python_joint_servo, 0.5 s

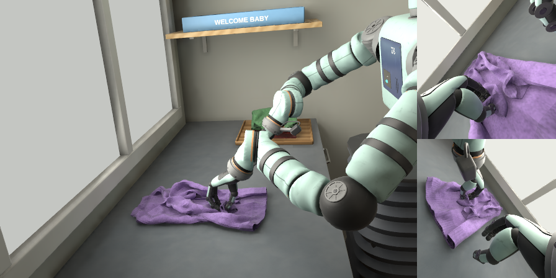R joints 57 38 -68 118 55 -98 102, 433 -35 852, 0 0 -100, 96 28 0, 31, tips 12 17 105, 18 61 105, 4 62 106. L joints 41 35 -47 102 46 -86 75, 509 108 805, 0 0 -100, -98 18 0, 10, tips 13 -32 102, 17 -53 104, 3 -54 104. Torso joints 250. Base. Camera 339 958 1290, 21 -92 -32, -98 -20 -9
right.servo_j([1.002, 0.657, -1.186, 2.058, 0.955, -1.706, 1.779])
right.gripper.move(0.031)
right.move_thumb(0.012, 0.017, 0.105)
right.move_index(0.018, 0.061, 0.105)
right.move_middle(0.004, 0.062, 0.106)
left.servo_j([0.712, 0.605, -0.820, 1.787, 0.797, -1.502, 1.314])
left.gripper.move(0.010)
left.move_thumb(0.013, -0.032, 0.102)
left.move_index(0.017, -0.053, 0.104)
left.move_middle(0.003, -0.054, 0.104)
torso.move(0.250)
base.move(0.000, 0.000, 0.000)

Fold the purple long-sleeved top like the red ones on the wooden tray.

right.servo_j([1.004, 0.647, -1.186, 2.053, 0.959, -1.720, 1.793])
right.gripper.move(0.032)
right.move_thumb(0.013, 0.018, 0.105)
right.move_index(0.018, 0.061, 0.106)
left.servo_j([0.732, 0.623, -0.793, 1.841, 0.861, -1.570, 1.323])
left.gripper.move(0.034)
left.move_thumb(0.013, -0.017, 0.105)
left.move_index(0.017, -0.062, 0.105)
left.move_middle(0.003, -0.062, 0.105)
